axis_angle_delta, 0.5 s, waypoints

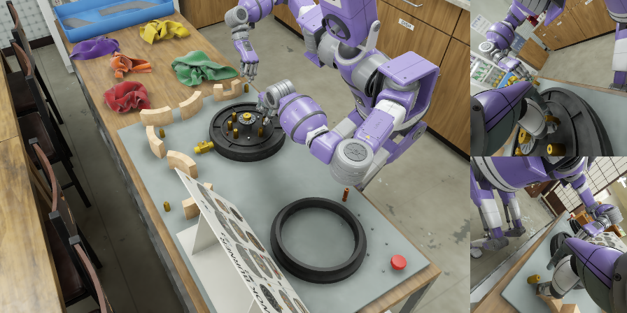R 317 -325 80, 25 3 -97, -9 100 0, 18, tips 15 24 125, 15 70 125, 6 43 74, -10 40 66. L 385 -79 78, 21 -13 -97, 46 89 -2, 4, tips 16 -32 124, 16 -58 126, 7 -45 63, -10 -43 56. Base. Camera 934 775 967, -31 -62 -73, -87 49 -4

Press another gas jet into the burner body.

right thumb: 0.0 0.0 0.0; index: 0.0 0.0 0.0; middle: 0.0 0.0 0.0; ring: 0.0 0.0 0.0
left position: 0.0 0.0 -1.1; gripper: 0.0; thumb: 0.3 -2.8 -1.1; index: 0.5 2.8 -1.3; middle: 0.0 0.0 0.0; ring: 0.0 0.0 0.0
base: 0.0 0.0 0.0
